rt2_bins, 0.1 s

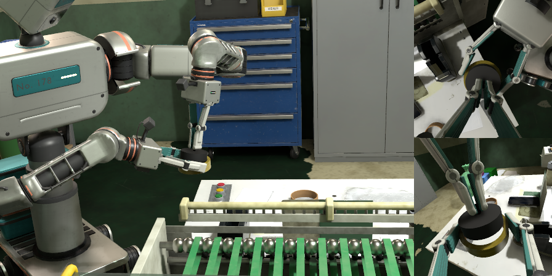R 529 237 194, 24 89 -38, 97 -26 0, 90. L 529 246 246, 1 -23 -97, -100 -8 1, 5. Camera 1857 -650 837, -77 54 -34, 60 80 -7

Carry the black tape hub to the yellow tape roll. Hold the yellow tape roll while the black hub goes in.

0 128 128 128 128 128 128 109 128 127 127 133 129 128 255
